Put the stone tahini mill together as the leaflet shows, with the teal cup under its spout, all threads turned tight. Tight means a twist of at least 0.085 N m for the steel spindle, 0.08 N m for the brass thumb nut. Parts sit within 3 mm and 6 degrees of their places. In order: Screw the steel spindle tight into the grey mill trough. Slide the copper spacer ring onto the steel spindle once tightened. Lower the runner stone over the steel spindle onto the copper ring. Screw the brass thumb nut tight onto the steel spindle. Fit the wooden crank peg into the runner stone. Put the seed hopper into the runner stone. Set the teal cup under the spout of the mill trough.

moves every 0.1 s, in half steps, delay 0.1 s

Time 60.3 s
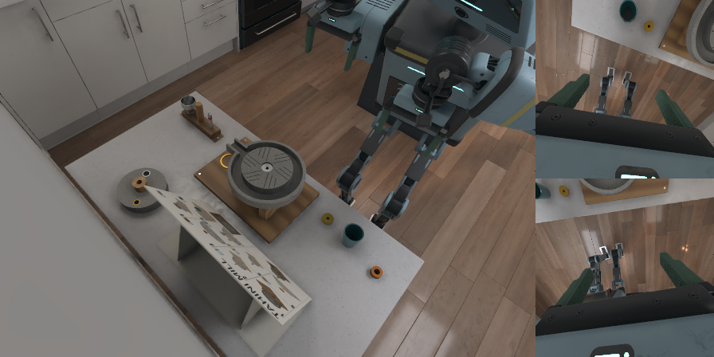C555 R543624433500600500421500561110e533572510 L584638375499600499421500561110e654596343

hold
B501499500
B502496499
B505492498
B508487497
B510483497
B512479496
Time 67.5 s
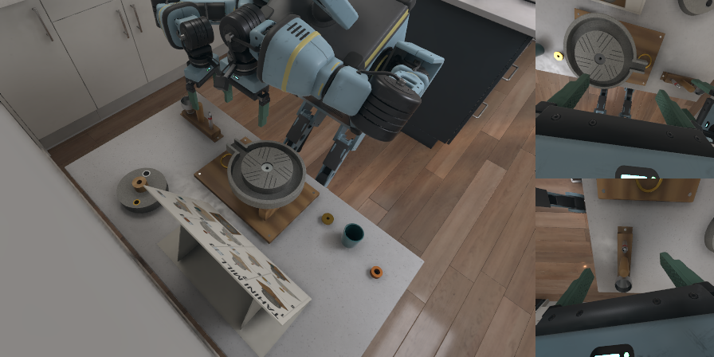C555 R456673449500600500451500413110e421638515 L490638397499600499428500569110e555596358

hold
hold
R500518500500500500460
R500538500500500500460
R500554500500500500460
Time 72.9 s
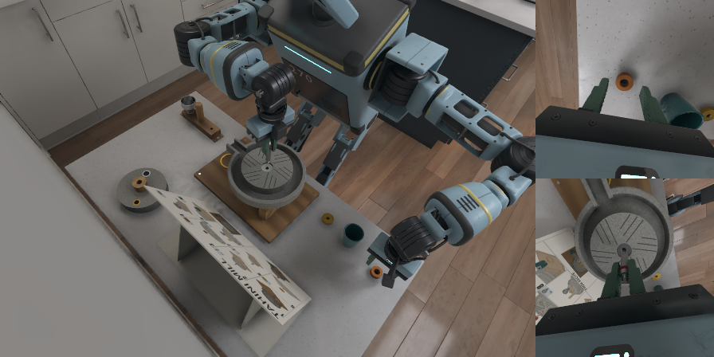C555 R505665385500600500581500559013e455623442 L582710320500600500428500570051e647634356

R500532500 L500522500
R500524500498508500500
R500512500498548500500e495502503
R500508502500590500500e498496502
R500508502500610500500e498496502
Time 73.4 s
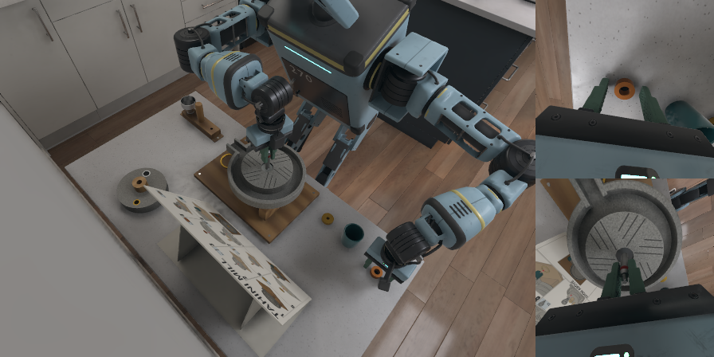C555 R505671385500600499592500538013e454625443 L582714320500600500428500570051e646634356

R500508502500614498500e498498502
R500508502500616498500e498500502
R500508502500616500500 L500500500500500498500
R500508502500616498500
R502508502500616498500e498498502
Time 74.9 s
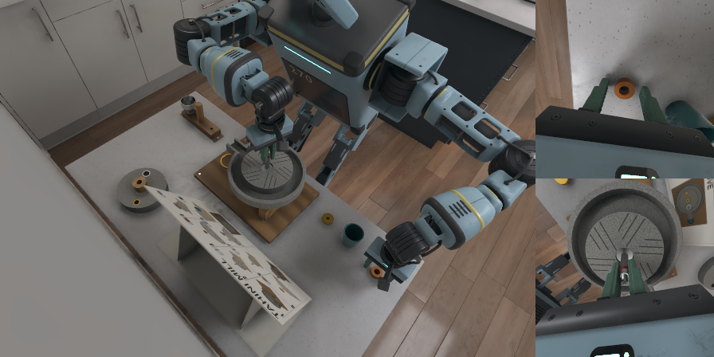C555 R505671386500600500406500467013e454620443 L582714320500600500428500570051e646634356

R502508500500618500500e502496498
R502508500500622498500e500498500
R502508500500622498500e502494498
R502508500502620500500e502492500
R500508500502622500500e502490500
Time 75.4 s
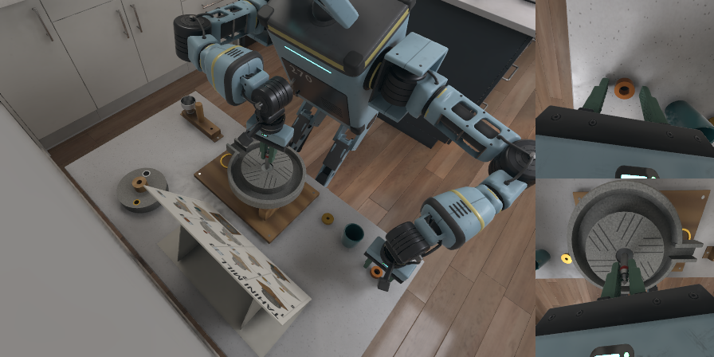C555 R505671385500600500429500570013e455617444 L582714320500600500428500570051e646634356

R500508500500622500500e502490500
R500508500500622500500e500490502
R500508500500622498500e502488502
R500508500500606498500e499488504
R500508500500562500500
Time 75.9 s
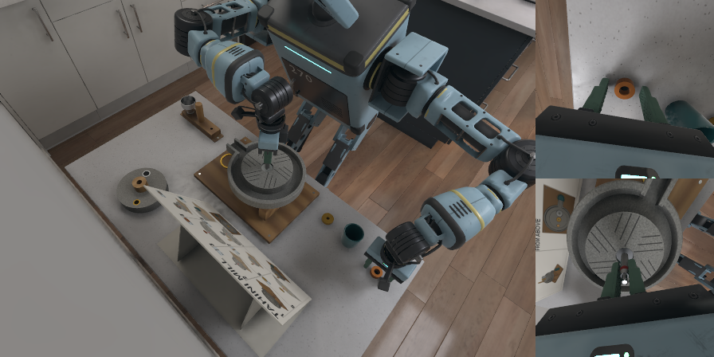C555 R505671385500600500521500598013e455614444 L582714320500600500428500570051e646634356

hold
hold
R500508500500490500510 L500500500500500500472
R500508500502472500508
R500506500500434500500
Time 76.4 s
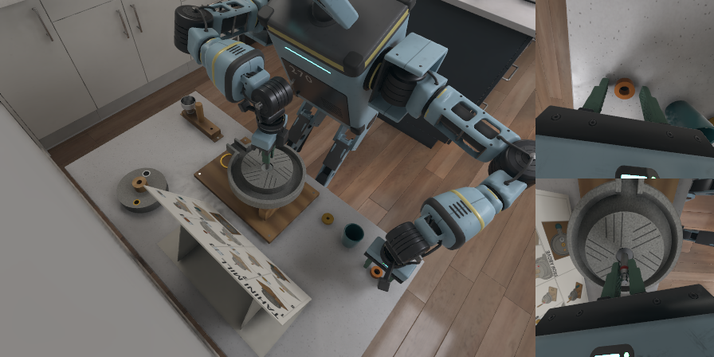C555 R505672385500600500541500591023e455614444 L582714320500600500428500570039e646635356

R500500500500400500500
R500500502500386500500e498514498
R500500500500384498500 L500496500
R500498500500382500500e498510500 L498478500
R500500500500382500500 L495456503
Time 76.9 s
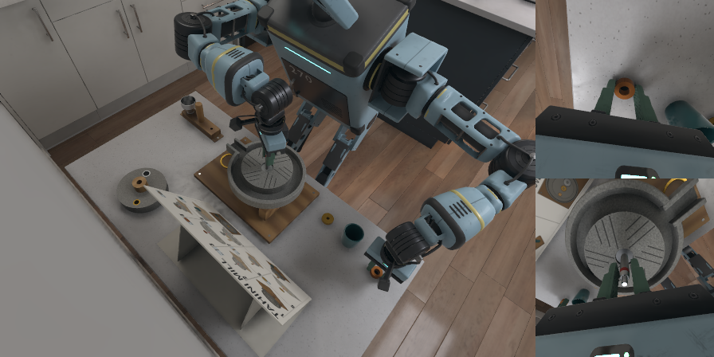C555 R505672385500600500451500587021e455618444 L582714320500600500428500569031e646634356

R500500500500382500500e500508498 L488430512
R500500500500382500500 L476410520
R500498500500380500500 L465396526
R500500500500380500500e500508498 L460394532
R500500500500382500500 L458394533
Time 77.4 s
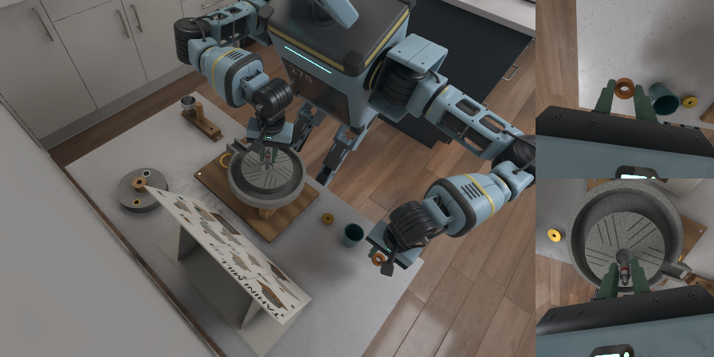C555 R505672385500600500400500495021e455621443 L577691325500600500428500569031e646631356

R500500502500382500500e498504502 L460394534
R500500500500382500500 L458394533
R500500500500382500500e500504498 L458396533e463468477
R500502500500382500500 L462406532
R500498500500382500500 L469418525
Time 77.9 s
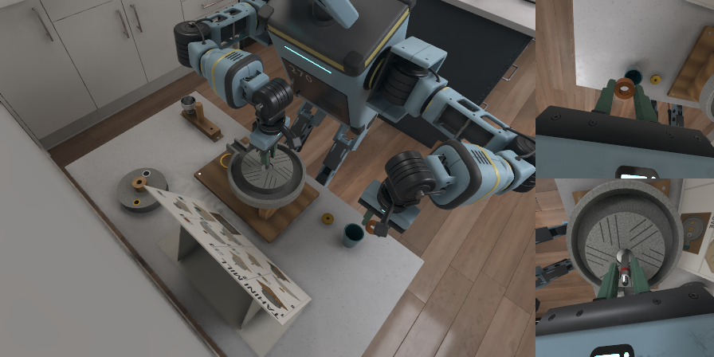C555 R505672385499600500450500413021e455622443 L567665333500600500428500569031e640626351

R500500500500382500500e498506502 L477442518
R500500500500382500500 L484462511
R500500500500382500500 L493482507
R500500500500382500500e498504502 L498494502
R500500500500380498500
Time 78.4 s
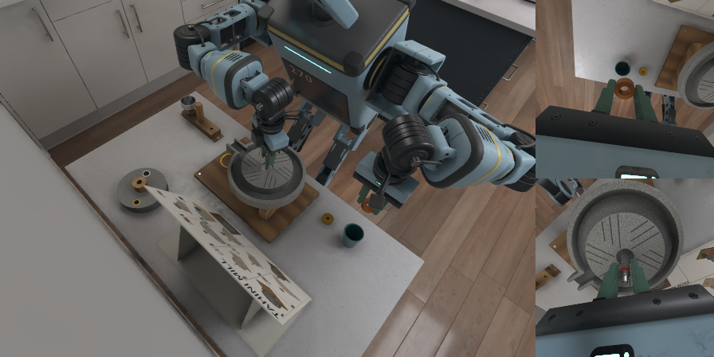C555 R505672386500600500563500422021e454624443 L561651338501600500428500569031e633621348

R500498500500380498500
R500500498498382500500e498504502
R500500500498382500500
R500500500500382500500
R500500500500390500500e500502500
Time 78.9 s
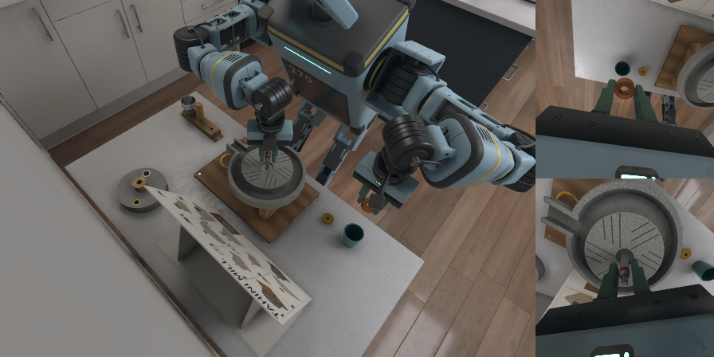C555 R505672385500600500599500510021e454626443 L561651338500600500428500569031e633621348

R500500500500430500500
hold
R500500500500496500500
hold
hold
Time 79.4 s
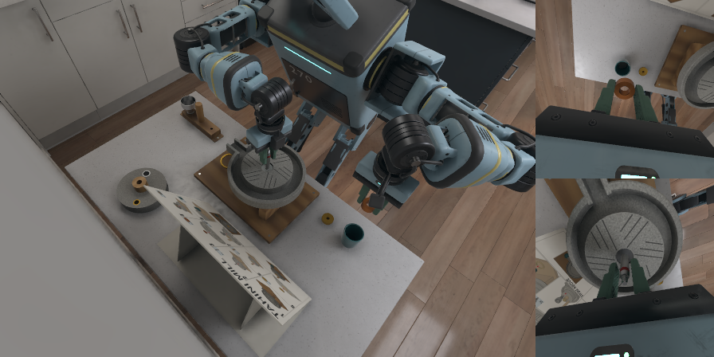C555 R505672385500600500580500560021e454626443 L561651338500600500428500569031e633621348

R500500500500512500479
R500500500500530500500
R500500500500566500500
R500500500500600500500e497494504
R500500500500616500500
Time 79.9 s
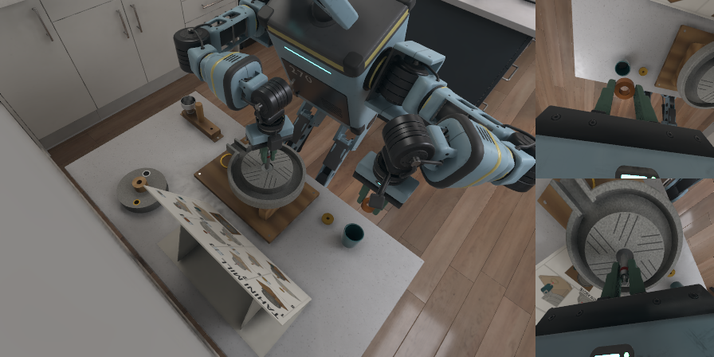C555 R505672385500600500596500528013e454626443 L561651338500600500428500569031e633621348

R500500500500616500500
R500500500500618500500e500494500
R500500500500618500500
R500500500500620500500
R500500500500618500500e500490502
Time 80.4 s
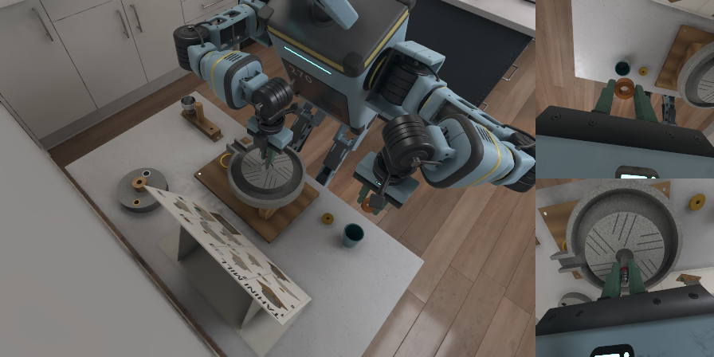C555 R505672385500600500560500420013e454625443 L561651338500600500428500569031e633621348

R502500500500618500500
R502500500500618500500
R500500500500618500500
R500500500500618500500e497492504
R500500500500620500500
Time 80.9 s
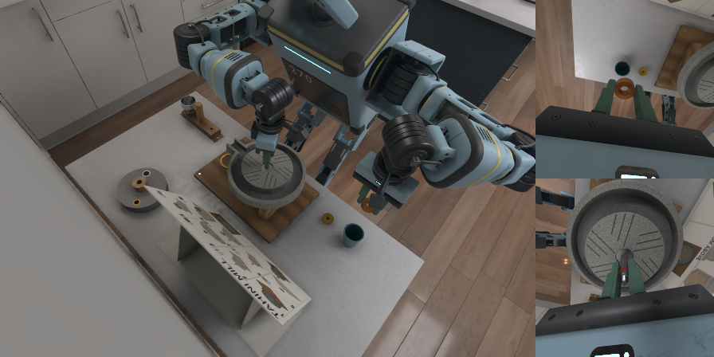C555 R505672385499600500466500406013e454623443 L561651338500600500428500569031e633621348

R502500500500618500500
R502500500500618500500e500492502
R502500500500618500500
R500500500500618500500e502486500
R500500500500618500500
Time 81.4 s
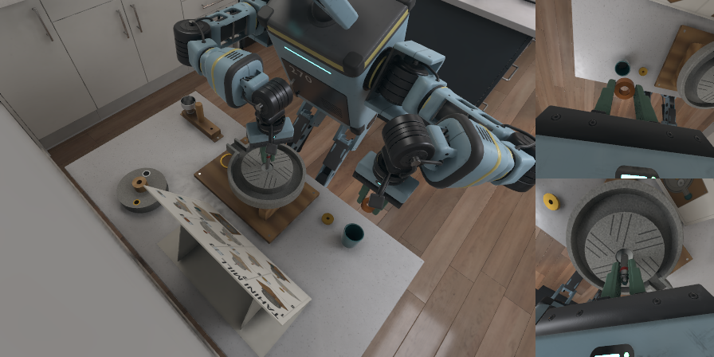C555 R505672385500600500401500487013e454621443 L561651338500600500428500569031e633621348

R500500500500618500500
R500500500500618500500e502488500
R500500500500618500500
R500500500500620500500
R500500500500620500500e502488500
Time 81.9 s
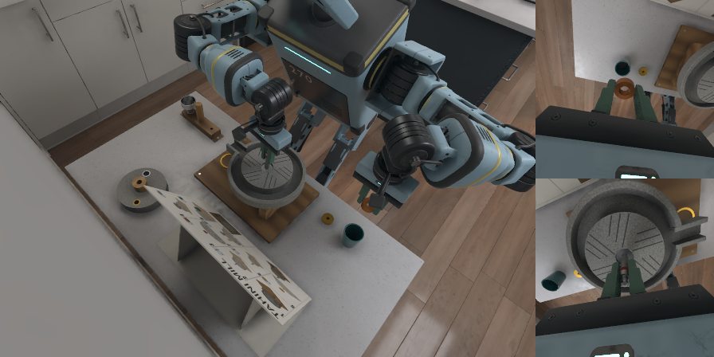C555 R505672385500600500454500589013e455618444 L561651338500600500428500569031e633621348

R500500500500618500500
R500500500500618500500e504482503
R500500500500610500500
R500500500500570500500
hold
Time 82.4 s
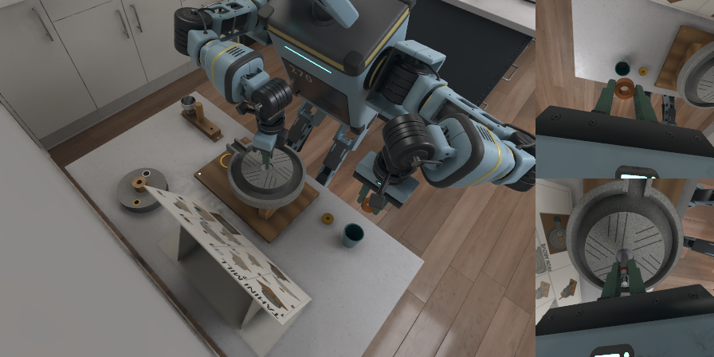C555 R505672385500600500546500589013e455614444 L561651338500600500428500569031e633621348

hold
hold
R500500502500488500510
R500500502500470500508
R500500500500436500500e500506498
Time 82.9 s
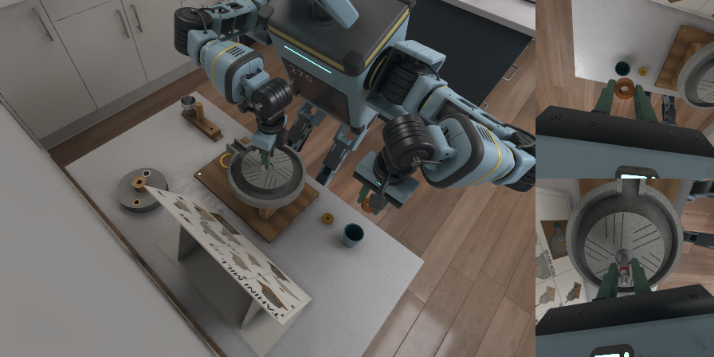C555 R505672386500600500541500591023e455614444 L561651338500600500428500569031e633621348

R500500500500402500500
R500500500500386500500e501510496
R500500500500382500500
R500500500500382500500
R500500500500382500500e501514496
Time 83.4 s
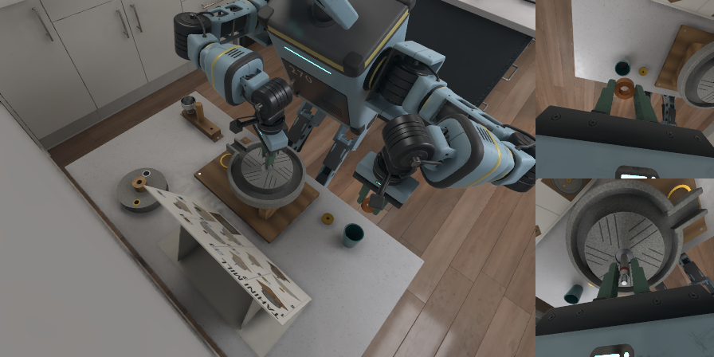C555 R505672386500600500441500581021e454618444 L561651338500600500428500569031e633621348

R500500500500382500500
R500500500500382500500e503506496
R500500500500380500500
R500500500500380500500
R500502500500382500500e500508498
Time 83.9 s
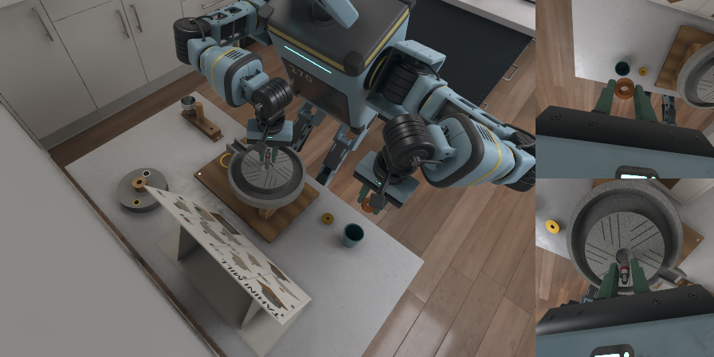C555 R505672386500600500401500484021e454621443 L561651338500600500428500569031e633621348

R500500500500382500500
R500500500500382500500
R500500500500382500500e498506502
R500500500500382500500
R500500500500380500500
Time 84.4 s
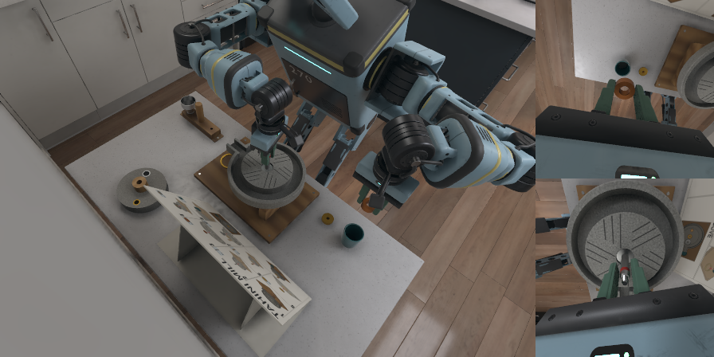C555 R505672385500600500459500409021e454623443 L561651338500600500428500569031e633621348

R500500500498382500500e498504502
R500500500498382500500
R500500500500382500500
R500502500500382500500e503506496
R500500500500382500500
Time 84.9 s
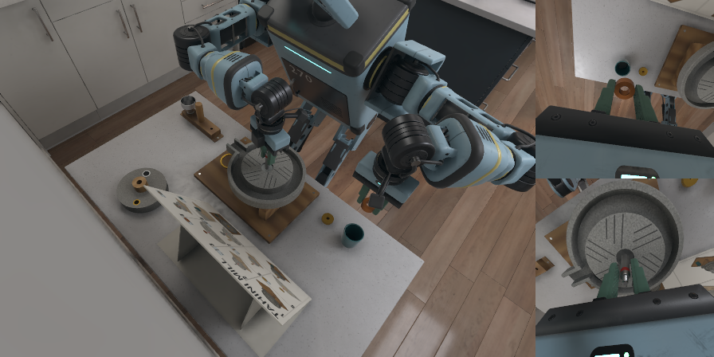C555 R505672385500600500571500430021e454625443 L561651338500600500428500569031e633621348

R500498500500382500500
R500500500500382500500e500502500
R500500500498382500500
R500500500498380500500
R500500500500388500500e500502500
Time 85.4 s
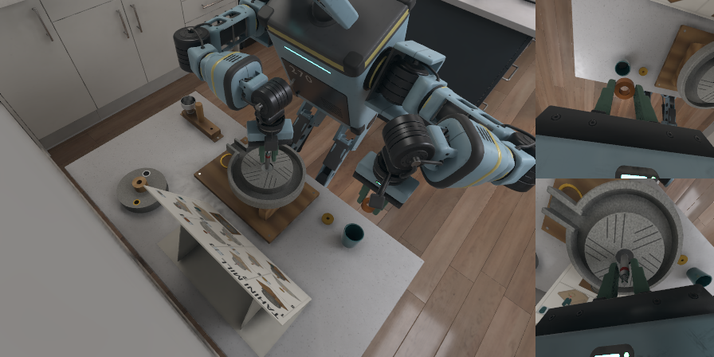C555 R505672385500600499595500532021e454626443 L561651338500600500428500569031e633621348

R500500500500432500500
R500500500500474500500
hold
R500500500
R500500500500504500479
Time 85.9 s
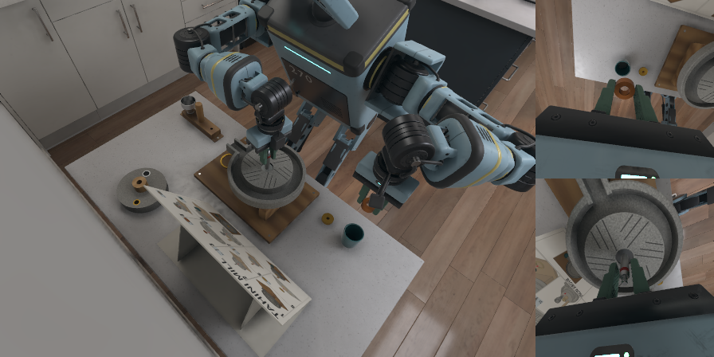C555 R505672385500600500580500560021e454626443 L561651338500600500428500569031e633621348

R500500500500514500500
R500500500500528500500
R500500500500564500500
R500500500500600500500
R500500500500616500500e502492498
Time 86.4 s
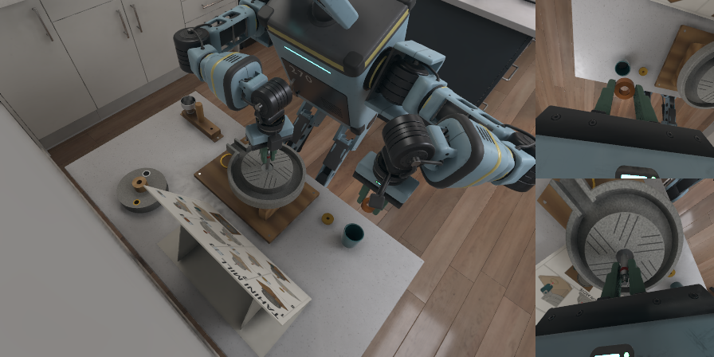C555 R505672385500600500596500528013e454626443 L561651338500600500428500569031e633621348

R500500500500618500500
R500500500500616500500
R500500500500618500500e502492498
R500500500500620500500
R500500500500620500500
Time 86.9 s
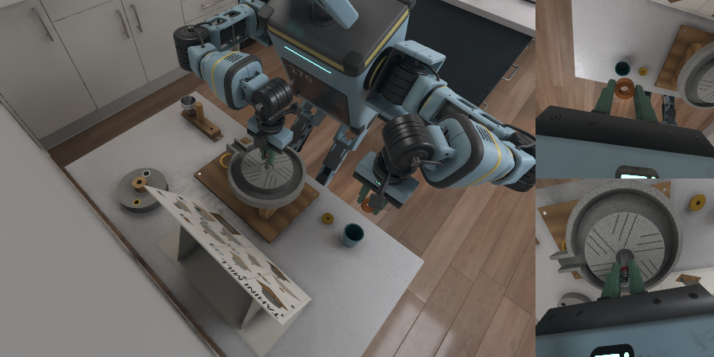C555 R505672385500600499560500420013e454625443 L561651338500600500428500569031e633621348

R500500500500618500500e502492498
R500500500500618498500
R500500500500618498500
R500500500500618500500e500490502
R500500500500618500500
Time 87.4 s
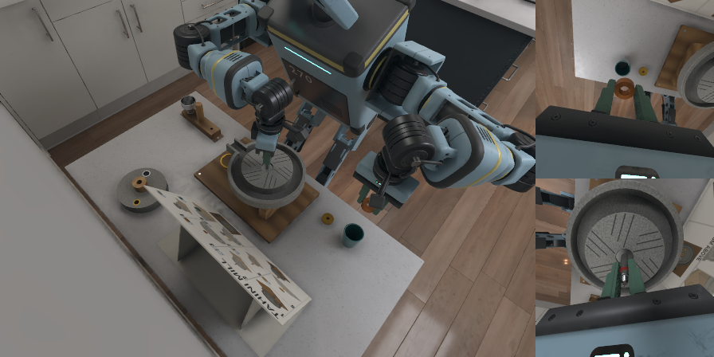C555 R505672385500600500466500406013e454624443 L561651338500600500428500569031e633622348

R500500500500618500500
R500500500500618500500e500492502
R500500500500618500500
R500500500500618500500e500490502
R500500500500618500500
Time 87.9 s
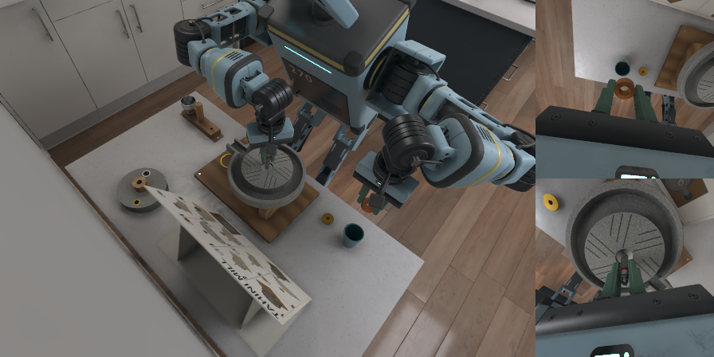C555 R505672385499600500401499488013e454621443 L561651338500600500428500569031e633621348

R502500500500618500500e502488500
R502500500500618500500
R502500500500618500500
R502500500500618500500e499486504
R502500500500620500500
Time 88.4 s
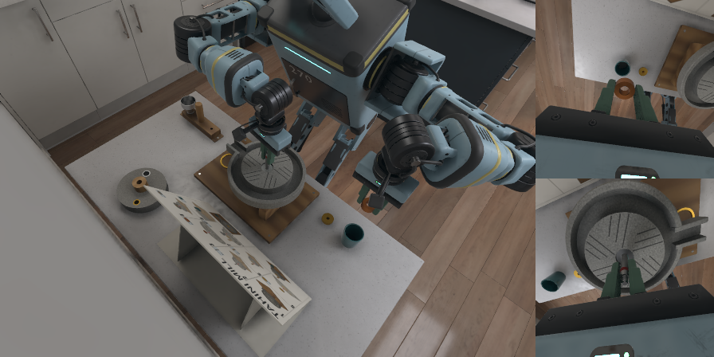C555 R505672385500600500444500583013e455619443 L561651338500600500428500569031e633621348

R502500500500618500500
R502500500500618500500e500486502
R502500500500610500500
R502500500500570500500
hold
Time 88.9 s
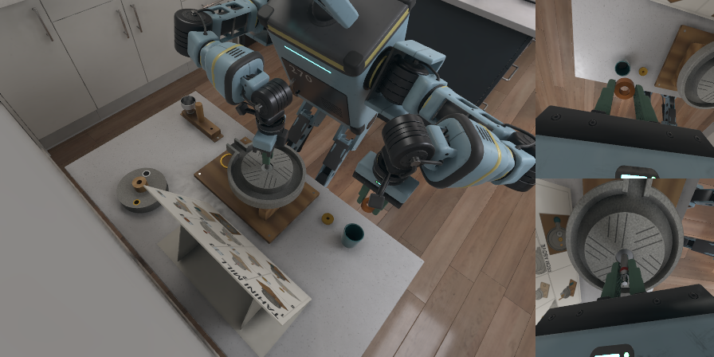C555 R505672385500600500546500589013e455615444 L561651338500600500428500569031e633621348

hold
hold
R502500500500488500510
R502500500500470500508
R500500500500434500500e498506500
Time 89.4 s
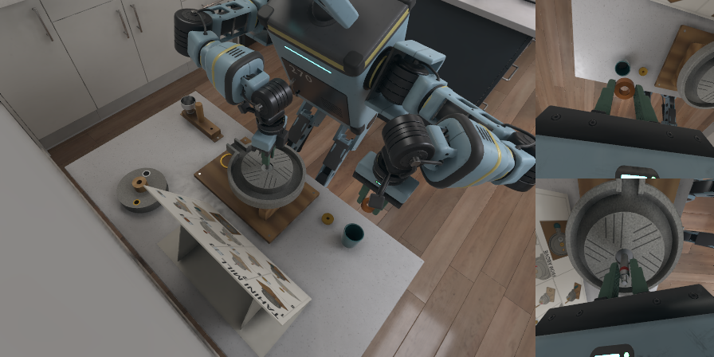C555 R505672385500600500542500591023e455615444 L561651338500600500428500569031e633621348

R498500500500400500500
R498500500500384500500
R500500500500382500500e498510500
R500500500500382500500
R500500500500382500500
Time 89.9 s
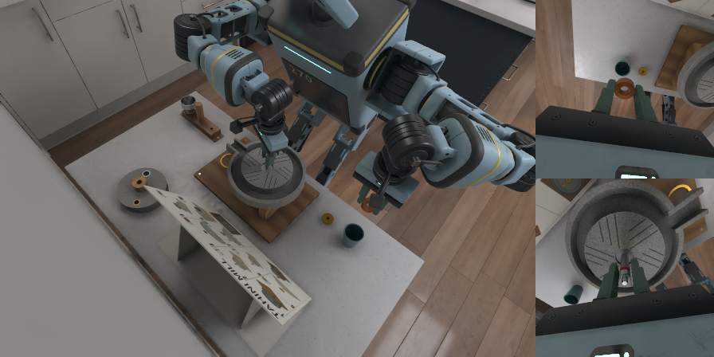C555 R505672385500600500441500581021e455618444 L561651338500600500428500569031e633621348

R500502500500382500500e498512500
R500500500500382500500
R500500500500382500500e500508498
R500500500500382500500
R500498500500382500500e498506502
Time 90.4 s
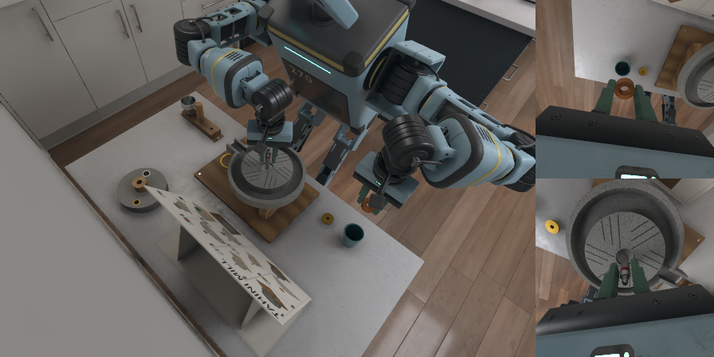C555 R505672385500600500400500495021e454621443 L561651338500600500428500569031e633621348

R500500500500382500500
R500502500500382500500
R500502500500382500500e500502500
R500498500500380500500
R500498500500382500500
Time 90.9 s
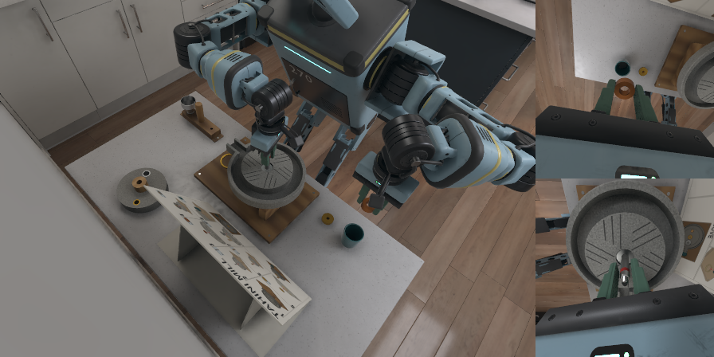C555 R505672385500600500470500405021e454623443 L561651338500600500428500569031e633621348

R500500500500382500500
R500500500498382500500e495504503
R500502500498382500500
R500500500500382500500
R500500500500382500500e500504500
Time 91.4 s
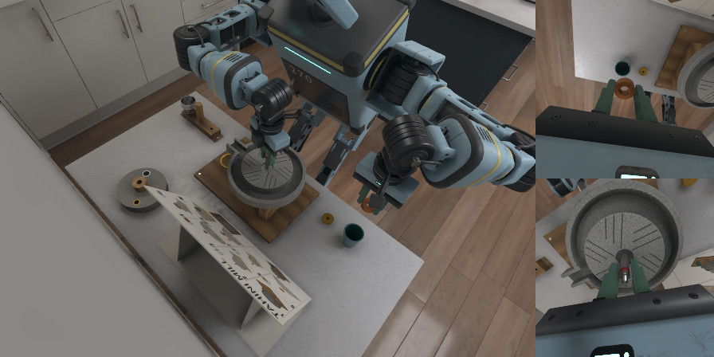C555 R505672385500600500563500423021e454625443 L561651338500600500428500569031e633621348

R500500500500382500500
R500500500500380500500
R500500500500380500500e500502500
R500500500498382500500
R500500500500390500500
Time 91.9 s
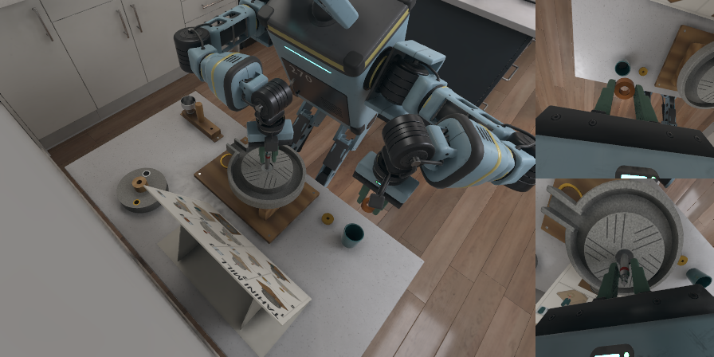C555 R505672385500600500598500522021e454626443 L561651338500600500428500569031e633621348

R500500500500432500500
R500500500500474500500
hold
hold
R500500500500512500479
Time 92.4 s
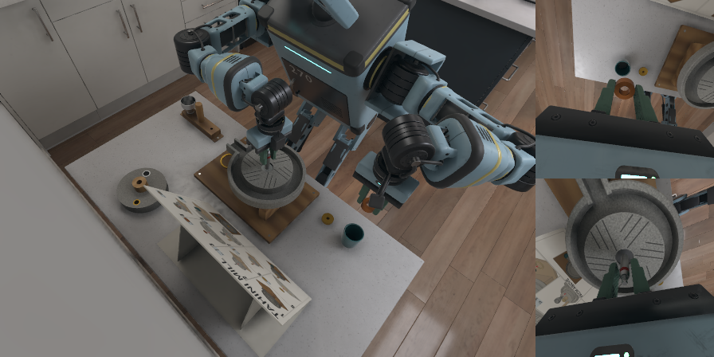C555 R505672385500600500580500560021e454627443 L561651338500600500428500569031e633621348

R500500500500530500500
R500500500500566500500e500492500
R500500500500600500500
R500500500500616500500
R500500500500618500500e500496500
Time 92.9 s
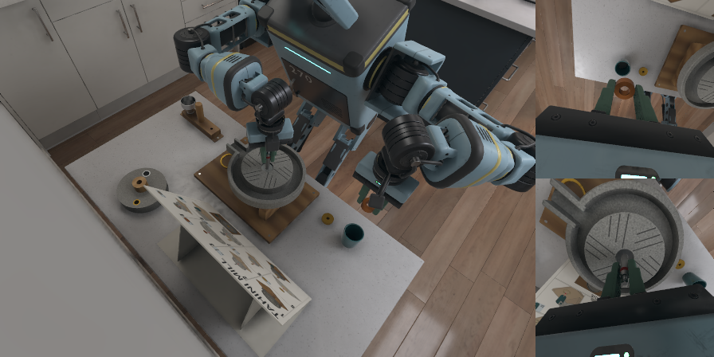C555 R505672385500600500600500507013e454626443 L561651338500600500428500569031e633621348

R500500500500618500500
R500500500500618500500e497492504
R500500500500618500500
R500500500500618500500
R500500500500618500500e502492498
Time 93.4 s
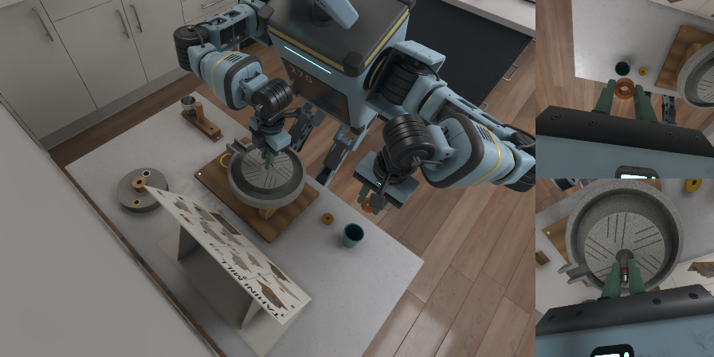C555 R505672385500600500542500409013e454625443 L561651338500600500428500569031e633621348

R500500500500618500500
R500500500500618500500
R500500500500620500500e500490502
R500500500500620500500
R500500500500618500500
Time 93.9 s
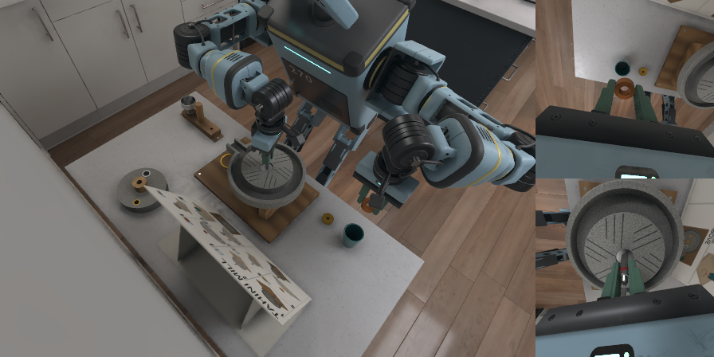C555 R505672385500600500437500422013e454623443 L561651338500600500428500569031e633621348

R500500500500618500500e500490502
R500500500500618500500
R500500500500618500500
R500500500500618500500e500490502
R500500500500618500500
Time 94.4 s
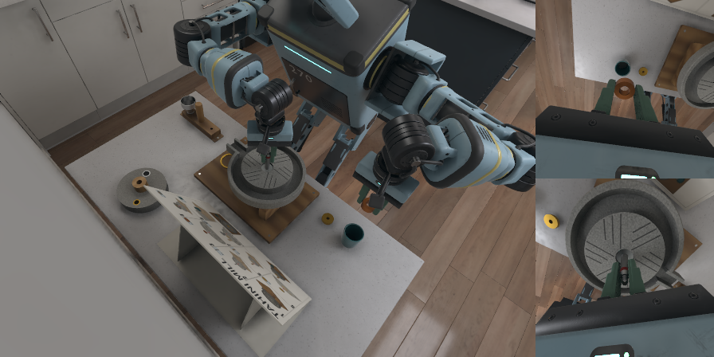C555 R505672385500600500400500510013e454621443 L561651338500600500428500569031e633621348

R502500500500618500500
R502500500500618500500e500492502
R502500500500618500500
R502500500500618500500e499486504
R502500500500618498500
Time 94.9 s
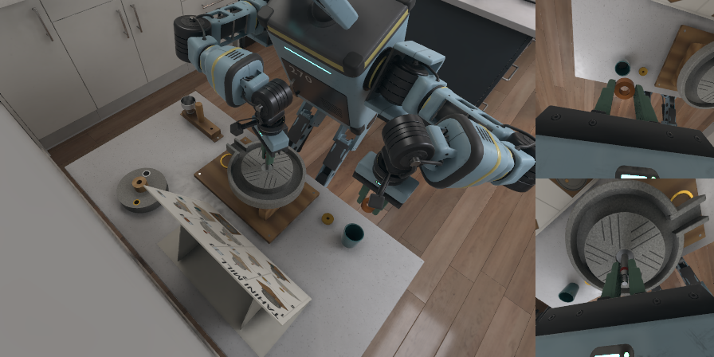C555 R505672385500600500474500597013e455618444 L561651338500600500428500569031e633621348

R502500500500618498500e502484500
R502500500500610500500
R502500500500568500500
R502500500500526498500
hold
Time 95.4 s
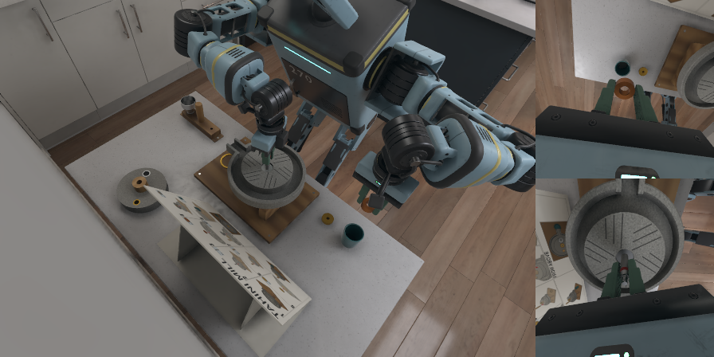C555 R505672385500600500547500588013e455615444 L561651338500600500428500569031e633621348

hold
R502500500500486500510
R502500500500468500508
R500500500500432498500
R498500500500400498500e496510501
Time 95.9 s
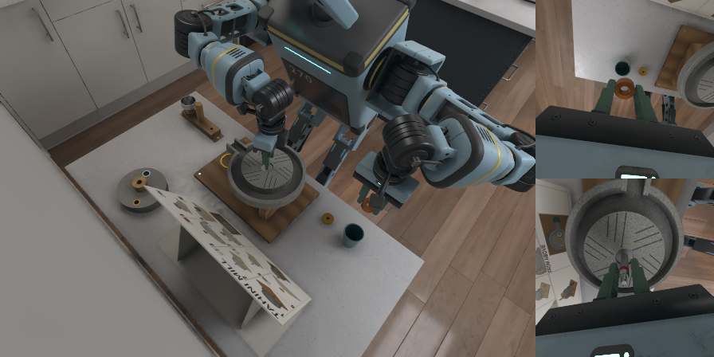C555 R505672385500600500532500595021e455616444 L561651338500600500428500569031e633621348

R498500500500384500500
R500500500500380500500
R500502500500380500500e501514496
R500500500500380500500
R500498502500382500500e500508498
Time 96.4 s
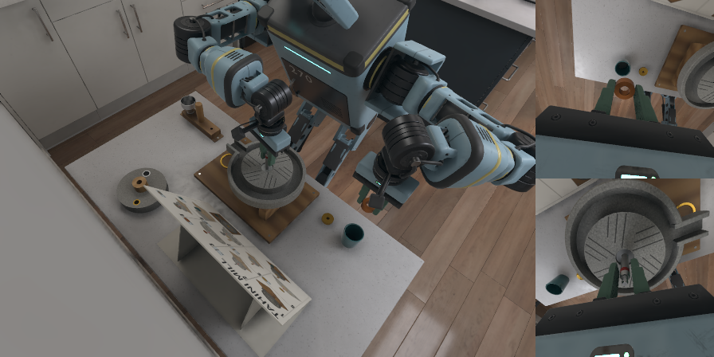C555 R505673385500600500431500573021e454619443 L561651338500600500428500569031e633621348

R500500500500384500500
R500502500500386500500e498506502
R500500500500386500500
R500498500500386500500
R500500500500386500500e498506502
